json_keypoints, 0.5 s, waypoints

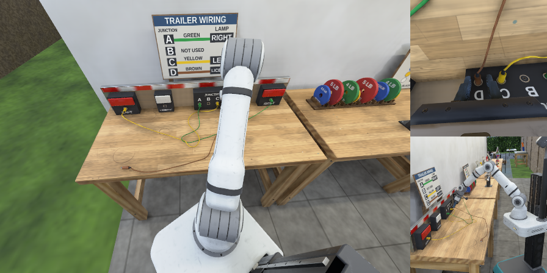R 544 -476 69, 41 -25 -88, 52 85 -1, 32. Base. Head -37 49. Camera -12 103 656, 53 -39 -75, -60 -80 0
{"arm": {"points": [495.6, -445.7, 174.0, 530.8, -498.3, 68.7, 557.9, -453.7, 68.5]}, "base": [0.0, 0.0, 0.000], "head": [-0.638, 0.850]}

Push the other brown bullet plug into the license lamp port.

{"arm": {"points": [466.8, -352.5, 199.2, 513.5, -395.7, 94.2, 529.9, -346.2, 94.1]}}
